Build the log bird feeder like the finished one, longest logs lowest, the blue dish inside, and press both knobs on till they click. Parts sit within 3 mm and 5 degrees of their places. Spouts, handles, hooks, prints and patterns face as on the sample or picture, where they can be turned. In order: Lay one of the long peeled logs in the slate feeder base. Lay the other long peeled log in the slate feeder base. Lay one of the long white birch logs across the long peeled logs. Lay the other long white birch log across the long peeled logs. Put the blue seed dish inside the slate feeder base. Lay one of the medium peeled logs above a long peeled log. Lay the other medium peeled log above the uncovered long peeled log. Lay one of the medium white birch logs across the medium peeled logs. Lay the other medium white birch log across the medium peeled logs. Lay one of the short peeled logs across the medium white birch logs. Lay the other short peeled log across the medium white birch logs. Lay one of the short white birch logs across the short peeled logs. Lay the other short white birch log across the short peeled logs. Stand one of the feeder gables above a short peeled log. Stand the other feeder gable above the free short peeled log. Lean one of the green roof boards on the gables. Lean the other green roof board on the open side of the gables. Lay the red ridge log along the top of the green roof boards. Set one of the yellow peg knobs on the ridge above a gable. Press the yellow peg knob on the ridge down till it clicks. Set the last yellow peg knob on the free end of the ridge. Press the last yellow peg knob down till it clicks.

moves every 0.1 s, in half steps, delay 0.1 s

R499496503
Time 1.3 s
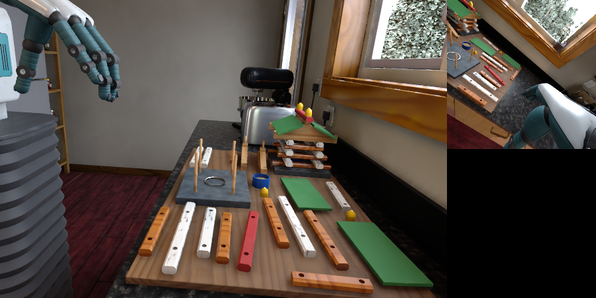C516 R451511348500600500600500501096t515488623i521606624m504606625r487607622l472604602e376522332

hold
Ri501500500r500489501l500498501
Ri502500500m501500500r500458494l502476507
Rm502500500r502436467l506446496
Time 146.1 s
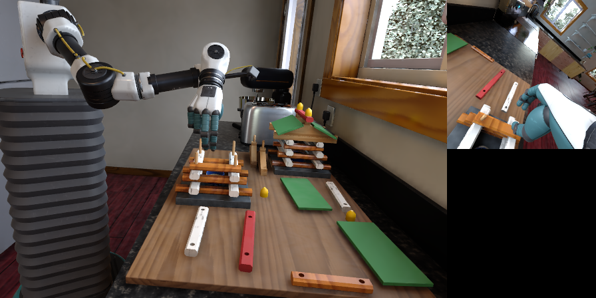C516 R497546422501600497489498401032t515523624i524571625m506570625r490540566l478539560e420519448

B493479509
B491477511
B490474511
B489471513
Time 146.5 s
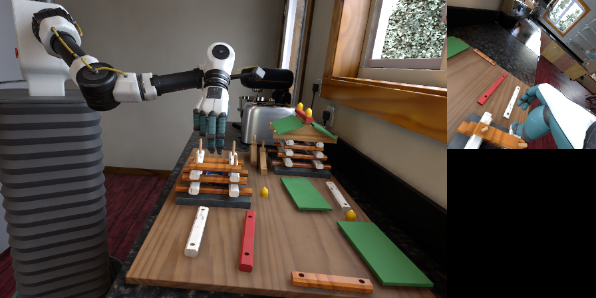C516 R502547416501600498491498400032t515523624i524571625m506570625r490540566l478539560e424519441

B489468514
B488466515
B487464515
B486463516
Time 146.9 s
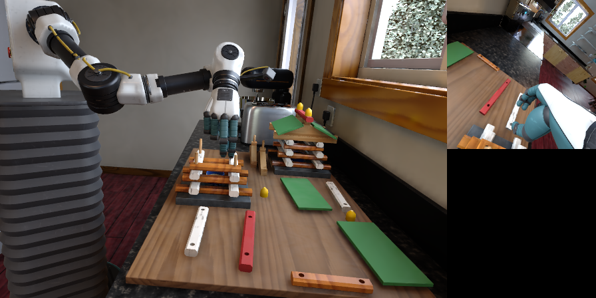C516 R508546410502600498495498400032t515523624i524571625m506570625r490540566l478539560e429519431

B486461517
B485459518
B485458518
B485458518
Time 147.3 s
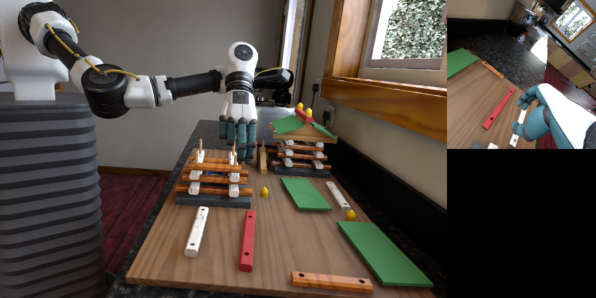C516 R517546401502600498500498400032t515523624i524571625m506570625r490540566l478539560e437519419

B485458518
B484457519
B484457519
B485457519
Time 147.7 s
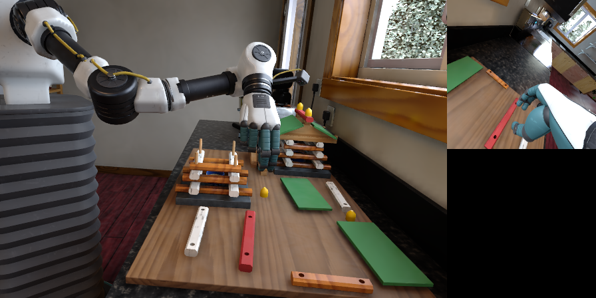C516 R527547392502600498505498400032t515523624i524571625m506570625r490540566l478539560e446519405

B485457518
B485459518
B485459518
B486461517
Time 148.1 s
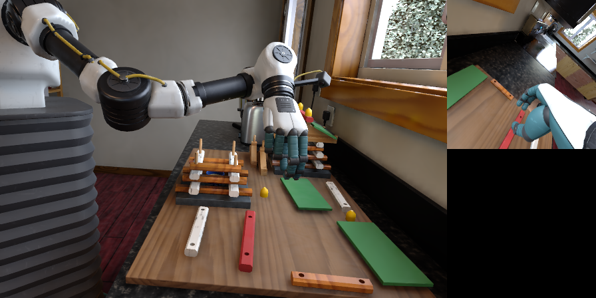C516 R538547383502600498511498401032t515523624i524571625m506570625r490540566l478539560e456519393

B486462516
B487464516
B487466515
B488468514
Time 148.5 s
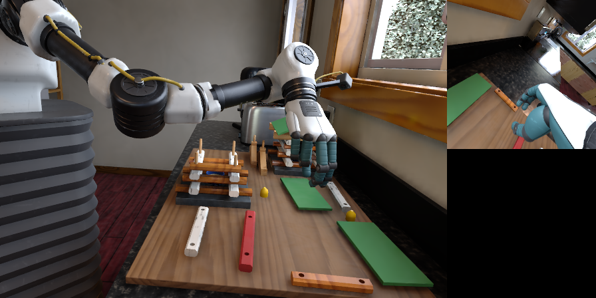C516 R547547376502600498515498401032t515523624i524571625m506570625r490540566l478539560e466519382

B489471513
B491474512
B491476510
B492479509
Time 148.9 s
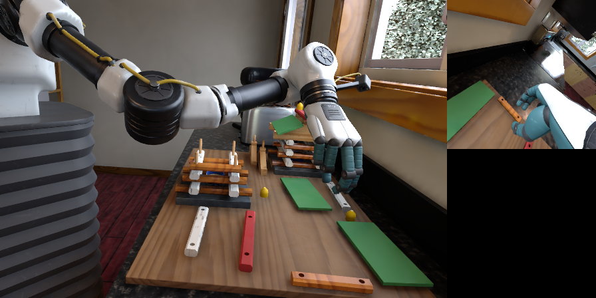C516 R555547371502600498519498402032t515523624i524571625m506570625r490540566l478539560e473519373

B493482508
B495485507
B496488505
B497492503
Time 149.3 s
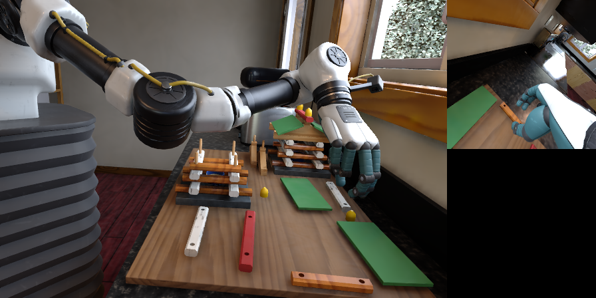C516 R560547368502600498521498402032t515523624i524571625m506570625r490540566l478539560e478519368

B498495502
hold
hold
hold
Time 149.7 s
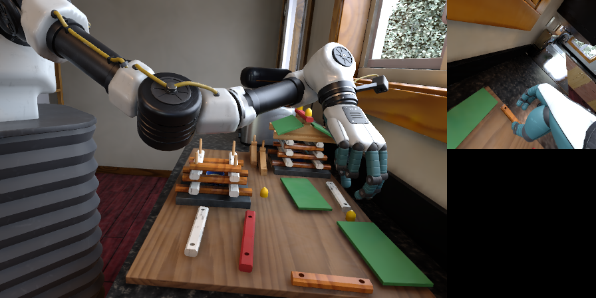C516 R562547367502600498522498403032t515523624i524571625m506570625r490540566l478539560e480519367

hold
hold
R494508492500504500500
R487520484500510500500
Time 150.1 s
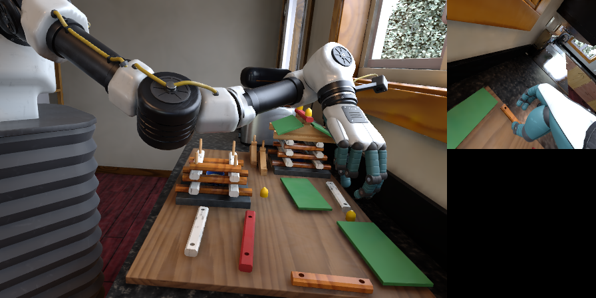C516 R562547367502600498522498403032t515523624i524571625m506570625r490540566l478539560e480519367

R479538472500516500500
R475552464500522500500
R470568455499526503500
R468576451499528503500
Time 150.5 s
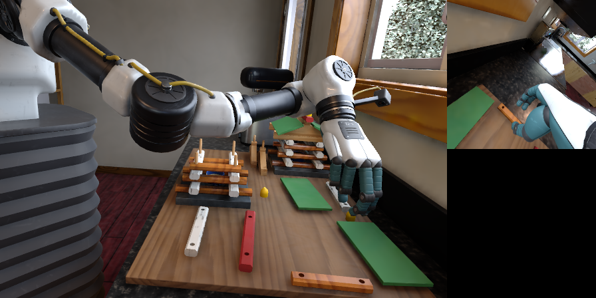C516 R559554362502600498513498401032t515523624i524571625m506570625r490540566l478539560e478519363

R472574458499526503500
R477564469500520500500
R486548485500512500500
R491532496
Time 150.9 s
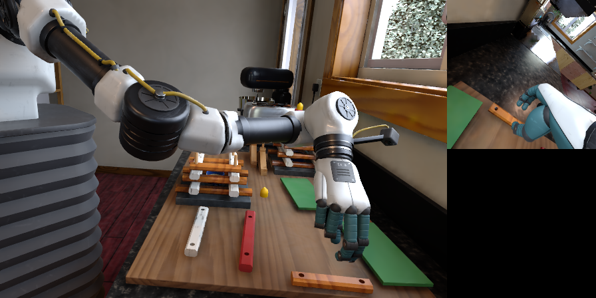C516 R554569354500600498495498400032t515523624i524571625m506570625r490540566l478539560e475522362

hold
R496502502
hold
hold
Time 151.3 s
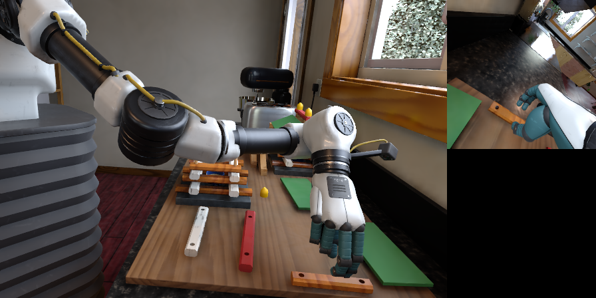C516 R554574353500600498493498400032t515523624i524571625m506570625r490540566l478539560e475525363

hold
R494510501
R491524500500498500500
R491534500
R496530500
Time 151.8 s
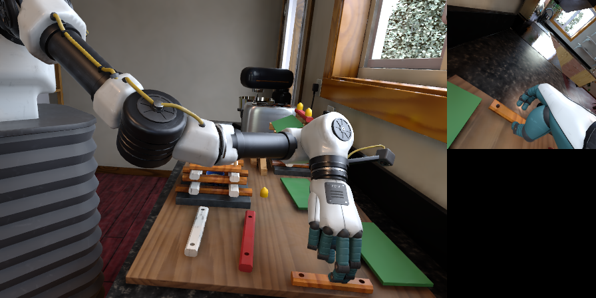C516 R553577353500600498494498400032t515523624i524571625m506570625r490540566l478539560e474526364

R496528500
R496522502
R496512502
R496504502
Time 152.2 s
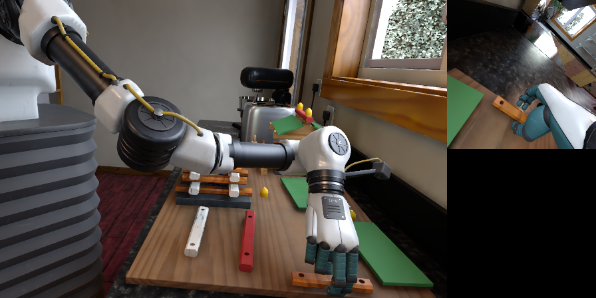C516 R553583353499600498494498400032t515523624i524571625m506570625r490540566l478539560e473529366

hold
hold
Rt500505500i500495500m500496500
hold
Ri500495500m500496500
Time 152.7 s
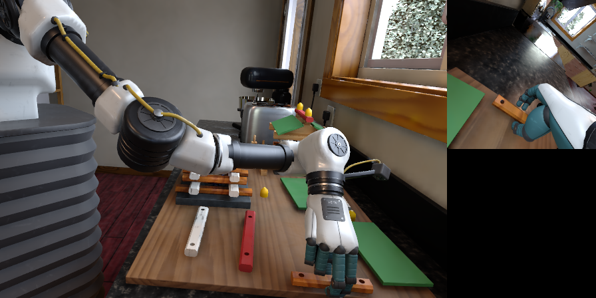C516 R553583353500600498494498400029t515524624i524568625m506568625r490540566l478539560e473529367

R496498500t500505500i500495500m500496500
Rt500505500i500495500m500496500
Rt500505500i500495500m500496500
Rt500501500i499500500m500498500
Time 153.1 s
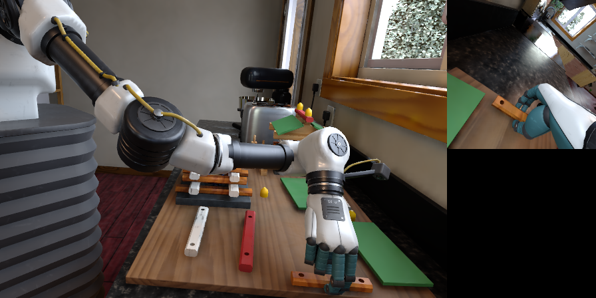C516 R553583353500600498494498400022t515527625i524563626m506564625r490540566l478539560e473529367

Rt501510498i499496499m500497499r500500499l501500499
Rt502519494i499492497m500493497r500500497l501500497
Rt502525491i499488496m499490495
R496490500r500500497
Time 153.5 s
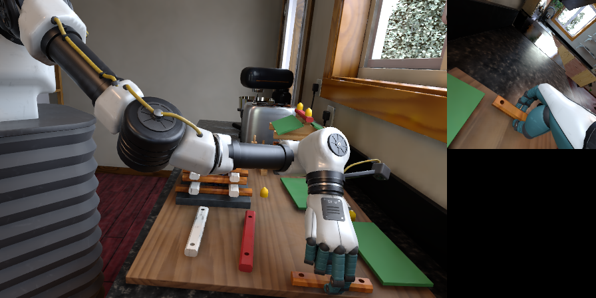C516 R553583353500600498494498400019t515529625i524563626m507563625r490540564l479539558e473529367

R496476500t502524492i498487496m499489496r500500497l501500498
R497462508501496502500l501500498
R498454523505486504500r500500497l500500498
R498458548512474510500r500500497l500500498
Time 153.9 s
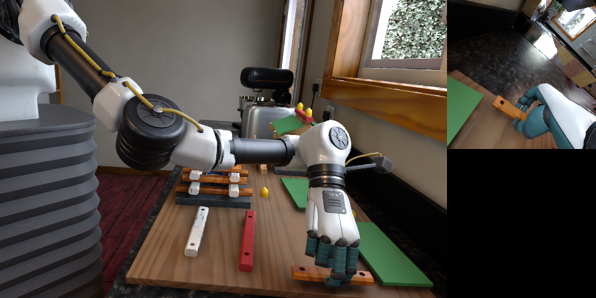C516 R553579354499600499496498400019t515529624i524562626m506563625r490540561l479539555e473527365

R496466572518462513500
R494476589523452518500r500501498l500501498
R491482597523446519500
R487484598523444518500
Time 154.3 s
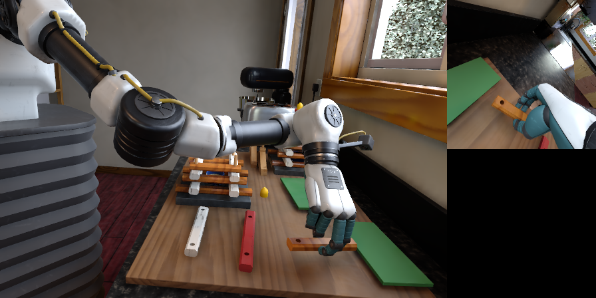C516 R552574368488599509523511403019t515529624i524562626m506563625r490540558l479540553e474524362

R486484599523442515500r499501499l500501499
R482482597523440515500
R478482594521440514500
R476480593519440511500m500489495r500501499l500501499
